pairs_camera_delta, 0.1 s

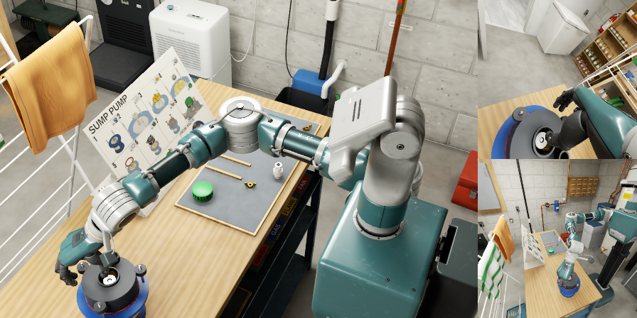R -325 251 1218, 7 68 73, -99 15 -5, 49, tips 15 15 124, 24 78 125, 6 79 125, -10 41 65, -22 39 58. Base. Camera 1194, -1 -72 -70

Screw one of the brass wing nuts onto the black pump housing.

position x=+1 y=-15 z=-14 rotation rx=-1.1 ry=-1.4 rz=+1.4 grip=+1 thumb thumb_x=+0 thumb_y=+1 thumb_z=+0 index index_x=+0 index_y=+0 index_z=+0 middle middle_x=+0 middle_y=+0 middle_z=+0 ring ring_x=+0 ring_y=-1 ring_z=+1 little little_x=+0 little_y=+0 little_z=+0 | base forward=+0 left=+0 turn_left=+0.0
